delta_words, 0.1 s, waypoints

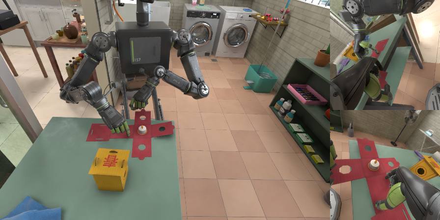R -170 604 567, 11 99 13, 76 0 -65, 51, tips 15 1 124, 15 92 125, 6 43 74, -10 40 67, -22 39 60. L -107 608 730, -8 99 -10, 65 13 75, 29, tips 16 -17 107, 16 -77 108, 6 -44 75, -10 -40 66, -21 -39 60. Base. Camera 619, 4 64 77, 100 -6 0

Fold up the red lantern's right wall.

R down 6 ccw 1 tipright 1 close 14t498504500i500500500m500500499r500499500l501500500 L right 2 down 12 near 2 tipaway 0 close 1t500500501i500500500m500500500r500500499l500500500 B500500500
